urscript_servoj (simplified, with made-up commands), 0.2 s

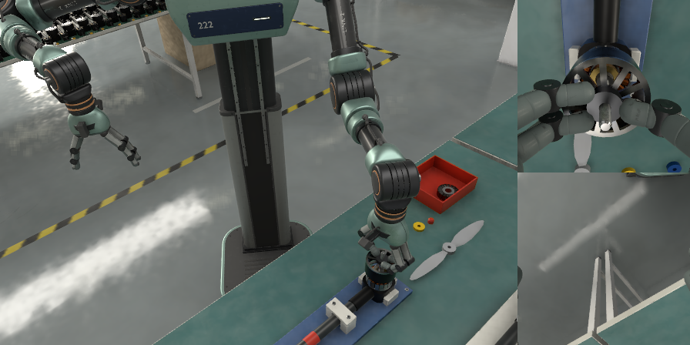R joints -19 80 136 69 -83 -45, 322 -352 294, 0 0 -100, 0 100 0, 126, tips 0 -75 146, 12 74 147, -12 74 147. L joints 27 4 66 4 -93 32, 562 271 122, 0 0 -100, -83 -56 0, 17, tips 0 20 129, 12 -15 131, -12 -14 130. Torso joints 889. Base. Camera 1121 46 868, -77 -3 -64, 4 99 -10
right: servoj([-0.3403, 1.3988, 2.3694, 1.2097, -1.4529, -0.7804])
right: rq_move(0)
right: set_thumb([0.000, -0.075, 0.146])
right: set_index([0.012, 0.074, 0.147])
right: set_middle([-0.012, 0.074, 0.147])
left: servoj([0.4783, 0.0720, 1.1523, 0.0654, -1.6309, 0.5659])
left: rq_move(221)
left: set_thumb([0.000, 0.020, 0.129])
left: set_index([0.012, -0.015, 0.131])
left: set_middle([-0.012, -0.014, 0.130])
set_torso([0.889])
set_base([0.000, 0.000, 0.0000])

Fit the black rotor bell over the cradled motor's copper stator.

right: servoj([-0.3416, 1.4016, 2.3693, 1.2105, -1.4502, -0.7797])
left: servoj([0.4788, 0.0714, 1.1329, 0.0649, -1.6119, 0.5650])
left: rq_move(251)
left: set_thumb([0.000, 0.012, 0.126])
left: set_index([0.012, -0.006, 0.126])
left: set_middle([-0.012, -0.006, 0.126])
set_base([0.000, 0.000, -0.0005])
